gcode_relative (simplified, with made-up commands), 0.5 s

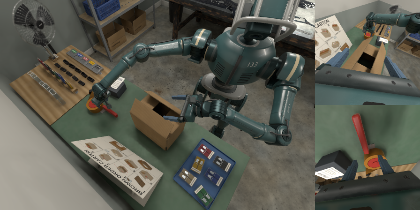R 496 -654 977, -5 -33 -94, 99 -13 0, 59. L 450 -191 1213, 11 -89 -44, -99 -12 0, 105. Base. Camera 791 -52 1830, -45 -27 -85, -48 88 -3

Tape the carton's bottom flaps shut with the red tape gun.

T1 G91 G1 X0.4 Y0.3 Z-24.7
T2 G91 G1 X0.7 Y-0.2 Z-24.5 A0.0 B-0.1 C0.3 S104.7
